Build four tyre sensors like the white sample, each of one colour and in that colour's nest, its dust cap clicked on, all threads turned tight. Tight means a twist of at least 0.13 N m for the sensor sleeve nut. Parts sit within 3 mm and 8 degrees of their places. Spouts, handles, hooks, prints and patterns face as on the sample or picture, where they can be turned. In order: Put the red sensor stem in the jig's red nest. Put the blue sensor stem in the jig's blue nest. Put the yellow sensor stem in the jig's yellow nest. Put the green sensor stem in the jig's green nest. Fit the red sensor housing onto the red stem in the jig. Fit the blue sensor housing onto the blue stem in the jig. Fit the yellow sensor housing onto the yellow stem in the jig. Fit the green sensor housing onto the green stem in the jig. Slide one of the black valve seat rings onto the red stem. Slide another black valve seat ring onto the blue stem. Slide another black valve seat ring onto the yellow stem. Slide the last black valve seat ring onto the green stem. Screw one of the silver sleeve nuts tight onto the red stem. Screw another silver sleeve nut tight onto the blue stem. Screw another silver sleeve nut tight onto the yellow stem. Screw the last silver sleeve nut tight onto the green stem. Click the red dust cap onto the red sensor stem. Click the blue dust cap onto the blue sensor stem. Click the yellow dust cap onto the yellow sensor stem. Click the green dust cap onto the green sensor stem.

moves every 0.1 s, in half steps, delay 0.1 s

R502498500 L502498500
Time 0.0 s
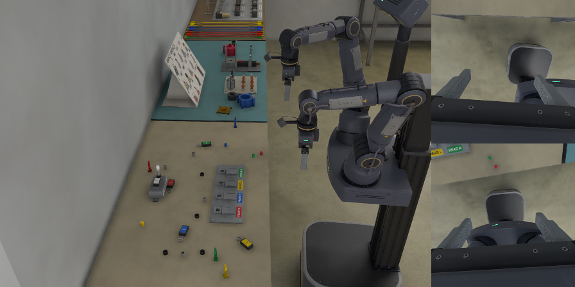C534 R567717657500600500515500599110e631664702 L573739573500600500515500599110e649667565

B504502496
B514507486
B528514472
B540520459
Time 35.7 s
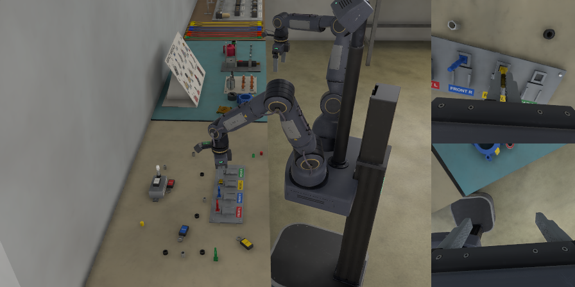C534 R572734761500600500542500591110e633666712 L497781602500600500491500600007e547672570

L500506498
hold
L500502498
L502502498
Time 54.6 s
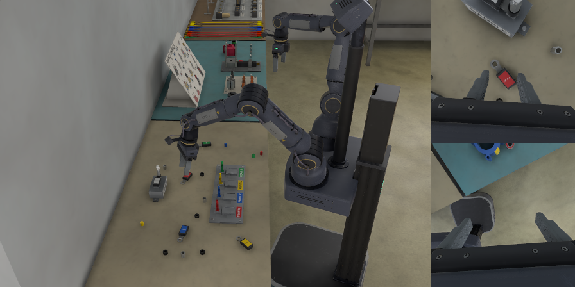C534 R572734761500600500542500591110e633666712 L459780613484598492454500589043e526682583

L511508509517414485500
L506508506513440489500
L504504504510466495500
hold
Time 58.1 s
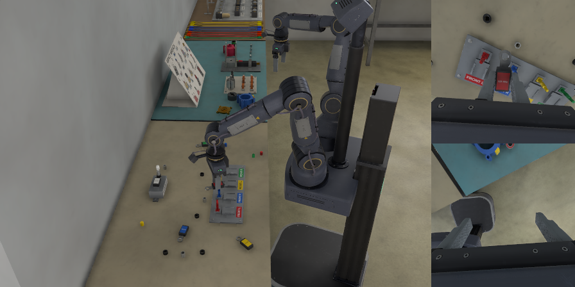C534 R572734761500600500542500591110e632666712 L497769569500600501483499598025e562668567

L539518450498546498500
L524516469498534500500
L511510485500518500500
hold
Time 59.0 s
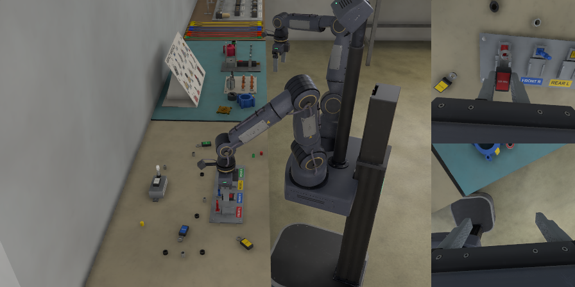C534 R572734761500600500542500591110e632666712 L502772562500600500508500600025e565667567

L502516500
L502516500
L502520500
L502526500
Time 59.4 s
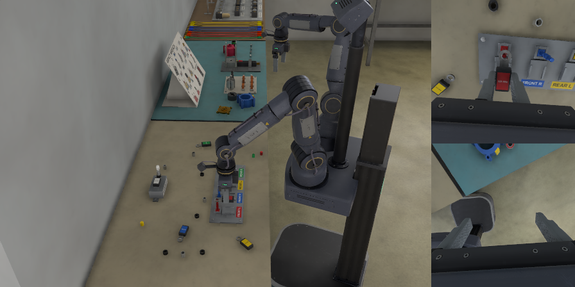C534 R572734761500600500542500591110e632666712 L502776562500600500508500600025e562668566

L502534500
L502538498
L502532498
L502520498
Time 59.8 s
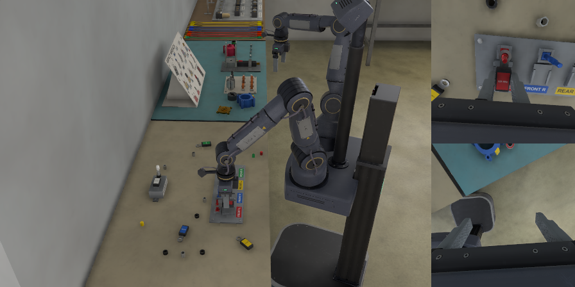C534 R572734761500600500542500591110e632666712 L502783562501600500508500600025e558669565

L502512500
L502510498
L502506500
L502504500
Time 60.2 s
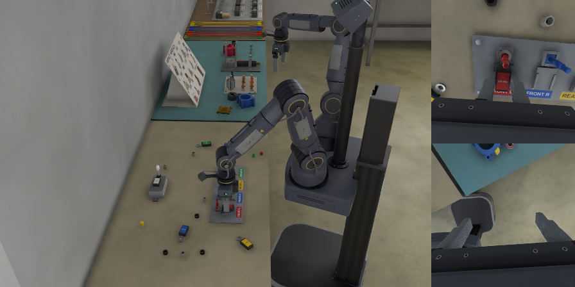C534 R572734761500600500542500591110e632666712 L502786562500600500508500600025e556670565

L502504502
L502504500
hold
hold
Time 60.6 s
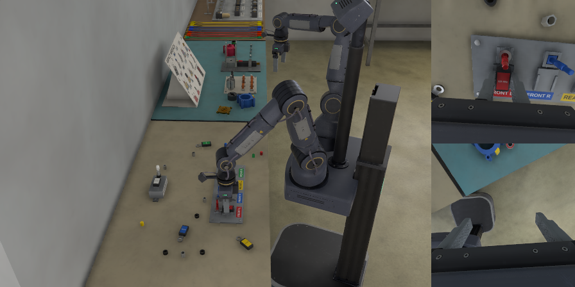C534 R572734761500600500542500591110e632666712 L502787562500600500508500600025e555671565

L502500498500500500511
hold
hold
hold
hold
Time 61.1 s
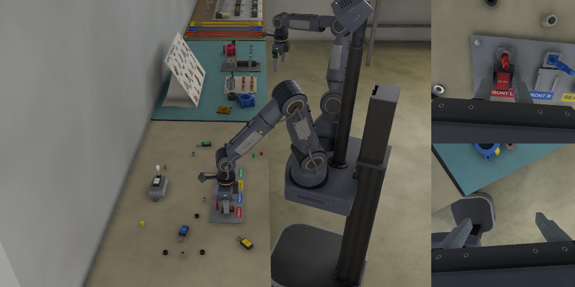C534 R572734761500600500542500591110e632666712 L502787562501600500508500600036e555671565

hold
hold
hold
L502498502
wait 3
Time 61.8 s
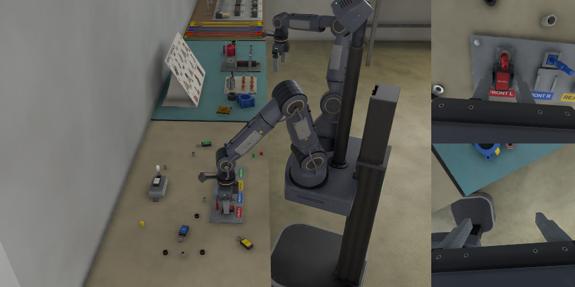C534 R572734761500600500542500591110e632666712 L503787562501600500508500600036e555671565

L502482500
L500462500500498500506
L498434498500486500500
L492416492500468500500
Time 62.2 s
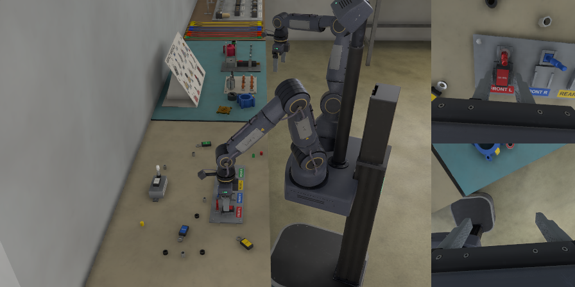C534 R572734761500600500542500591110e632666712 L502782562501600500507500600036e557670565

L469424478500446502500
L442448461500430500500
L417484447500422500500
L400512437500420500500e411540477
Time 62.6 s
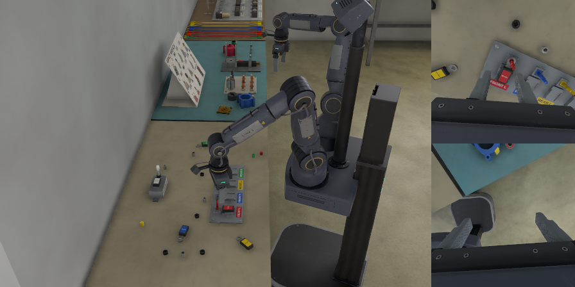C534 R572734761500600500542500591110e632666712 L494769556500600500467500594042e561668566

L398534434500422500500
L400540435500422500500
L406542439500420502500
L419538448500424502500
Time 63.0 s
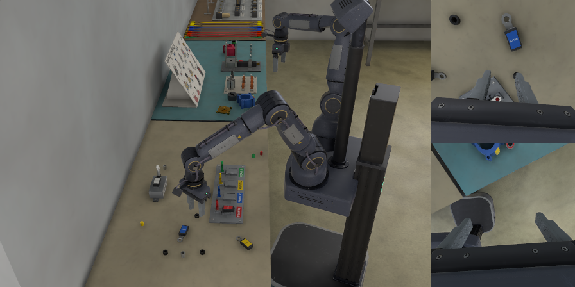C534 R572734761500600500542500591110e632666712 L470777542501600501417500557042e537681561

L444532463498436502500
L469524480498454502500
L487512491498474502500
hold
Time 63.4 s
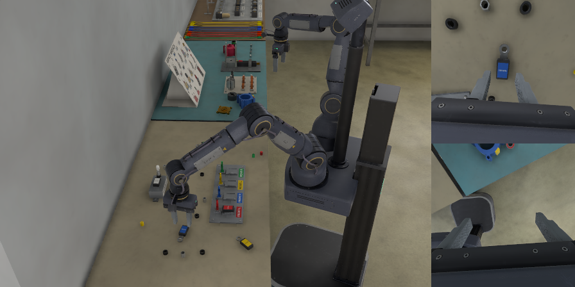C534 R572734761500600500542500591110e633666712 L462782537500600500403500524042e528689561

hold
hold
L504510500500504500500
L504522500500506500500
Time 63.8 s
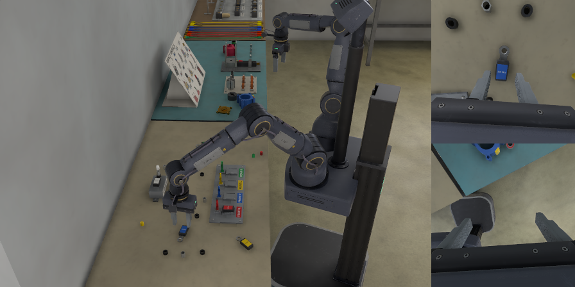C534 R572734761500600500542500591110e633666712 L462783537500600500403500525042e528689561

L506534500
L504538500500502500489
L504530500
L502518500
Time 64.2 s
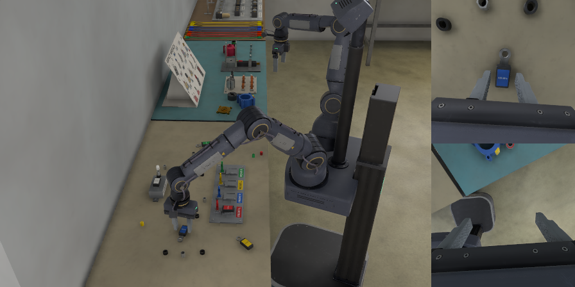C534 R572734761500600500542500591110e633666712 L463789536500600500404500527042e526691560

L502508500
hold
hold
L502498502500500500489
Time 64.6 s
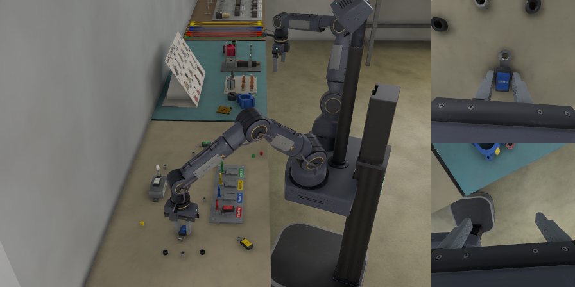C534 R572734761500600500542500591110e633666712 L463791536500600500404500527031e525692560

hold
hold
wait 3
L506482504500514500500
L513462511500528500500
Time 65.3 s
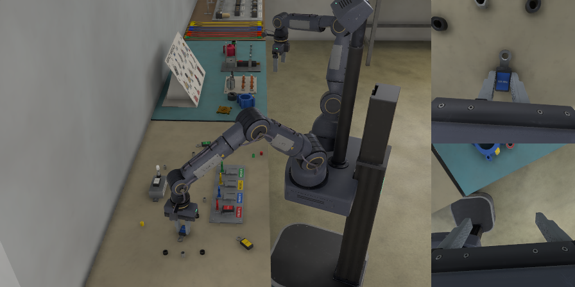C534 R572734761500600500542500591110e633666712 L463791537500600500404500527025e525692560

L532442532500544502500
L551430553500556500500
L566424570500564500500
L574430578500564498500
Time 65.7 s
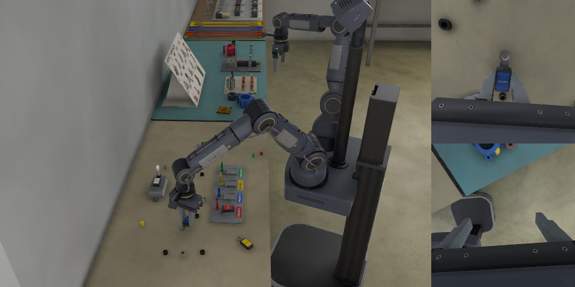C534 R572734761500600500542500591110e633666712 L468781543500600500415500553025e534683562

L581448586502562498500
L585464591502564498500
L589480593500564500500
L589490593500564500500
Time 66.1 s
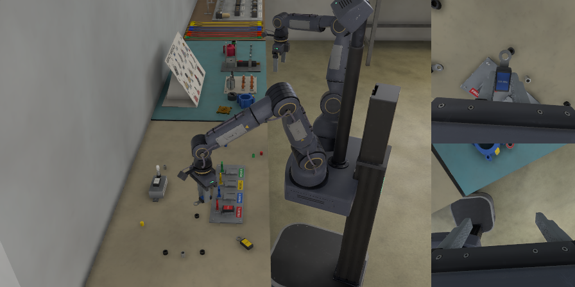C534 R572734761500600500542500591110e633666712 L486769562500600500453500588025e556670566

L581502586500564498500
L572512576502562498500
L549518551502550500500
L530518528500536500500
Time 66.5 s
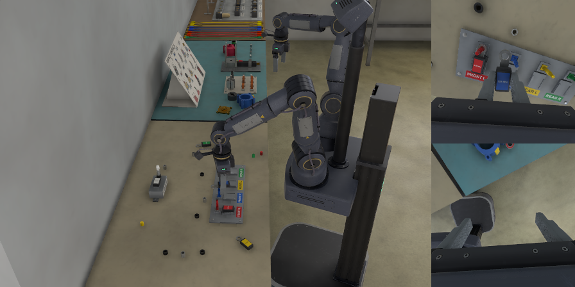C534 R572734761500600500542500591110e632666712 L502771579500600500496500600025e565667567

L513512513500520500500
hold
hold
L502498498
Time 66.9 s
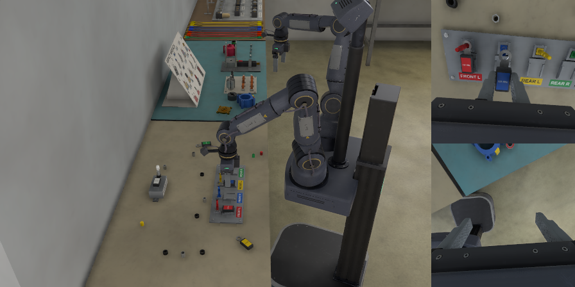C534 R572734761500600500542500591110e632666712 L504773582500600500508500600025e565667567

hold
hold
L502506498
L502512496
L502516496
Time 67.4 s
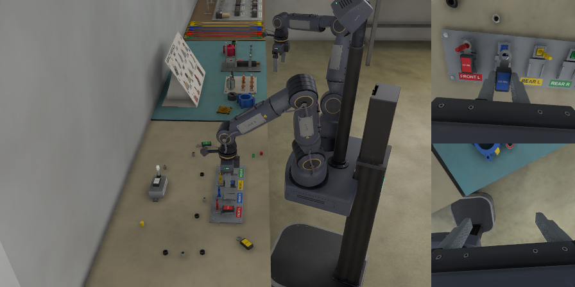C534 R572734761500600500542500591110e632666712 L504774582500600500508500600025e564667567

L502516498
L502520500500500500500
L502526500
L502534500
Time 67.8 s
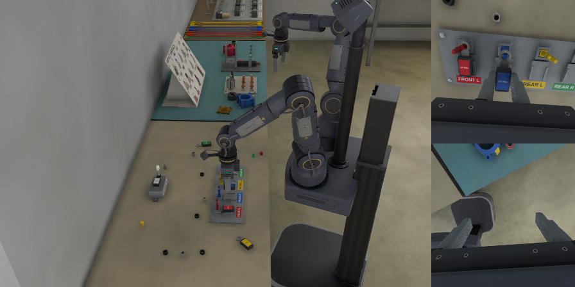C534 R572734761500600500542500591110e632666712 L504778581500600500508500600025e562667567

L502538500
L502532500
L500520500
L502514498
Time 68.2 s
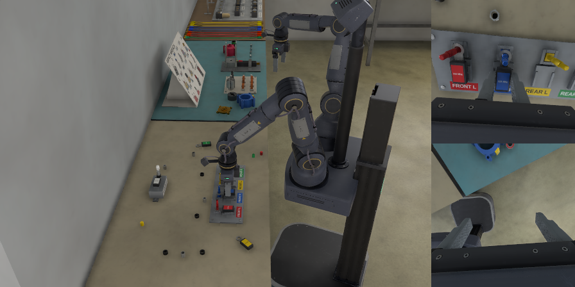C534 R572734761500600500542500591110e632666712 L504785582500600500508500600025e556669567

L502510498
L502506500
L502504502
L502504502
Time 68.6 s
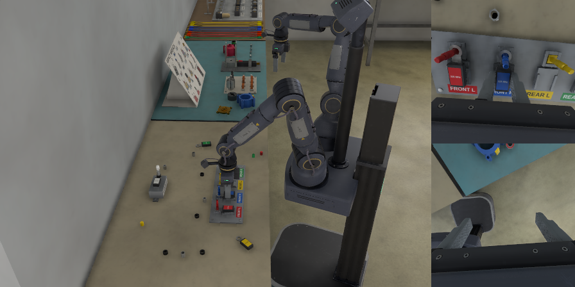C534 R572734761500600500542500591110e632666712 L504787582500600500508500600025e555670567

L502504500
L502502498
hold
hold
L502500500500500500511
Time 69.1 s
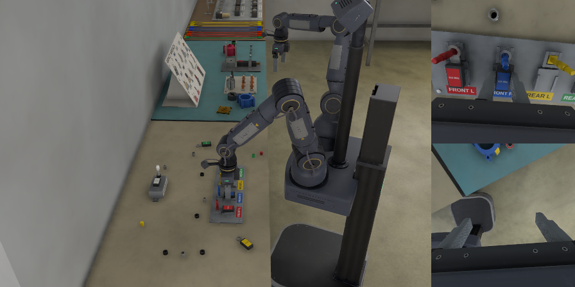C534 R572734761500600500542500591110e632666712 L504787582500600500508500600025e554670567

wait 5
L502498498
hold
hold
hold
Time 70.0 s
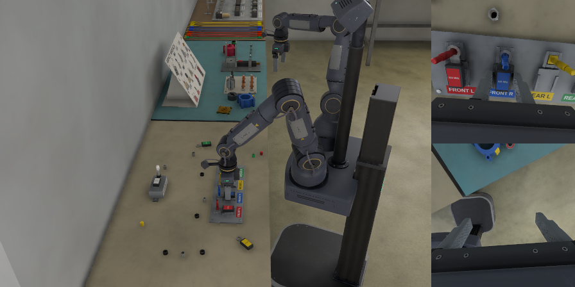C534 R572734761500600500542500591110e632666712 L504788582500600500508500600036e554670567

L502480500
L502456498500502500506
L504428494500508500500
L505414484500514500500
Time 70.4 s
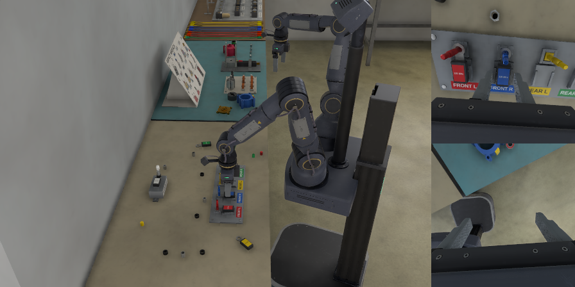C534 R572734761500600500542500591110e633666712 L504779581500600500510500599040e560668567

L511426453500524500500
L520450421500534500500
L524486396500536500500
L526510388500536500500
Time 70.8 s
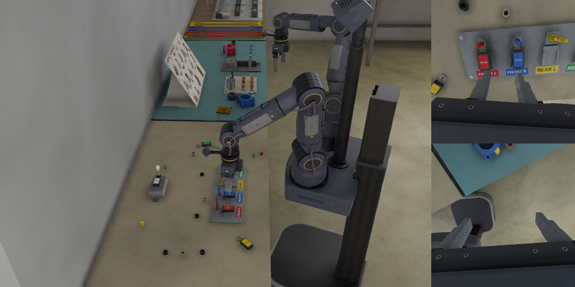C534 R572734761500600500542500591110e632666712 L508769567500600500530500595042e572665568

L526522384500538500500
L528526384500538500500
L526528386498538500500
L526528388498538500500
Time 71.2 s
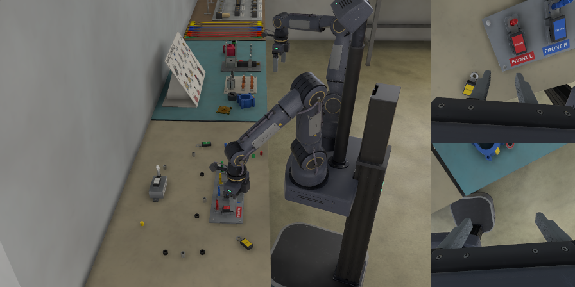C534 R572734761500600500542500591110e632666712 L512773547500600501551499586042e570666568

L526530388498538500500
L524530398500538500500
L518528427498532500500
L512522455498522500500
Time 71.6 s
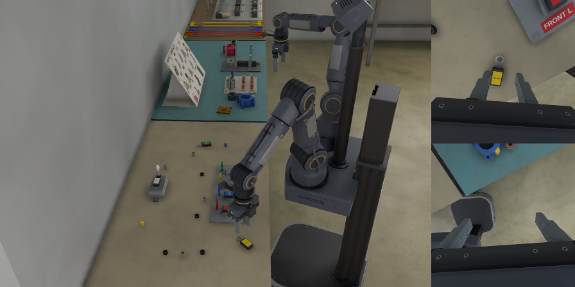C534 R572734761500600500542500591110e632666712 L517780525500600501572499570042e562669564

L505512482498512500500
L502504494
hold
hold
L504510502
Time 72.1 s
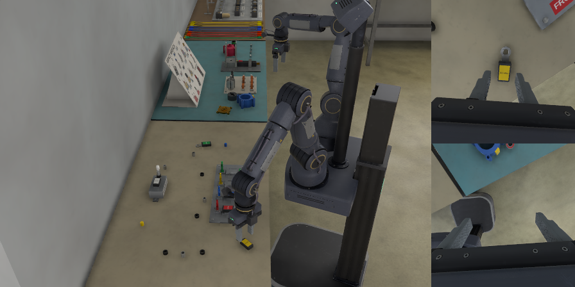C534 R572734761500600500542500591110e632666712 L518782521500600500577500564042e558670562

L506522502
L506532500
L504536500500500500489e483514483
L502532500
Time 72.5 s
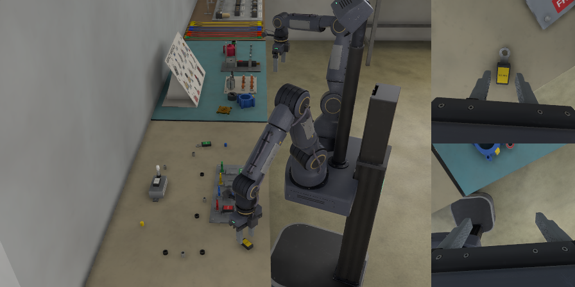C534 R572734761500600500542500591110e632666712 L518787521501600500577500564042e555672560

L502520500
L500508500
hold
hold
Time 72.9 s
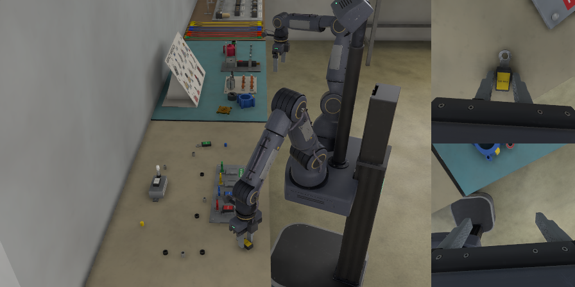C534 R572734761500600500542500591110e632666712 L518791521501600500577500564031e554674559

L502498502500500500489
hold
hold
hold
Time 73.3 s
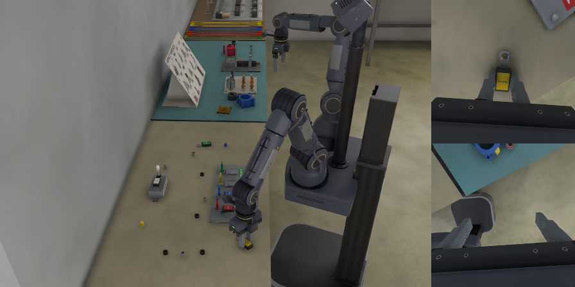C534 R572734761500600500542500591110e632666712 L518791522501600500577500564025e554673559

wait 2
L500484506500494500500
L499466518500488500500
L495456546500480502500
L490456575500476502500
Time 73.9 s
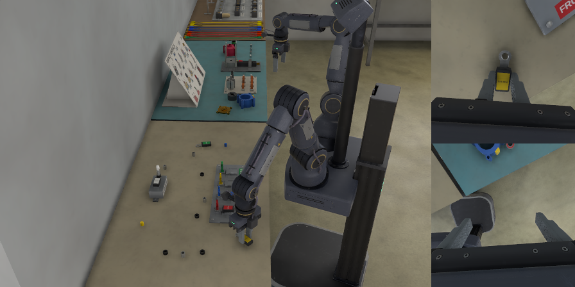C534 R572734761500600500542500591110e632666712 L518786526500600500571500570025e558671562

L487458597500472500500
L486460605502472500500
L486466607502472500500
L484468605502472500500
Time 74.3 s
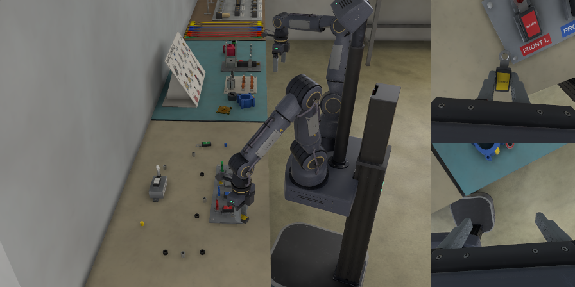C534 R572734761500600500542500591110e632666712 L515778544500600500558500581025e566667567

L484468605502472500500
L484468609502472500500
L486472607500472500500
L484474611500472500500
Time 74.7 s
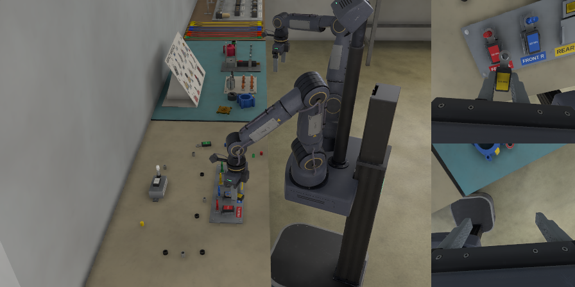C534 R572734761500600500542500591110e632666712 L511772566500600500541500591025e573665568

L484480607502472500500
L484488607502472500500
L484500605502472500500
L487512595502472500500
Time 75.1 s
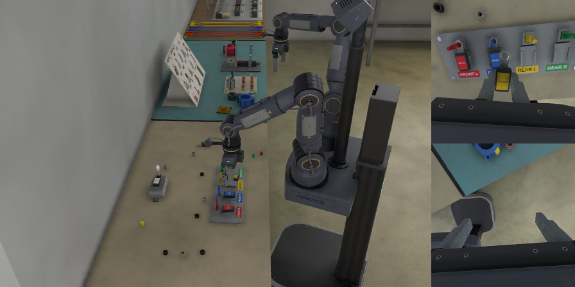C534 R572734761500600500542500591110e632666712 L507769591500600499521501598025e567666568

L492518569502478500500
L496518540502484500500
L499510518
L500504504500496502500
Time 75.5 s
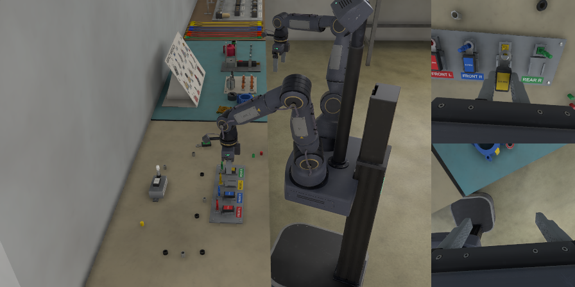C534 R572734761500600500542500591110e633666712 L506772602501600500509500600025e560668569

hold
L502498498500500500500
L502498498
hold
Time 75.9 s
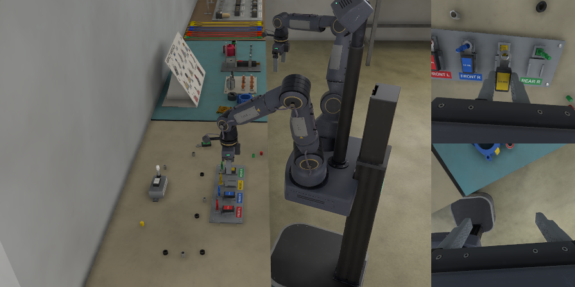C534 R572734761500600500542500591110e632666712 L506772602500600500508500600025e560668569

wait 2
L502506498
L502514498
L502516498500498500500
L502516498
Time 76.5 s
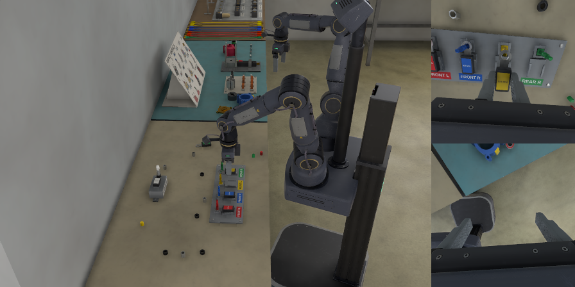C534 R572734761500600500542500591110e632666712 L506774601500600500508500600025e559668569

L502520498
L502526500
L502532500
L502538500
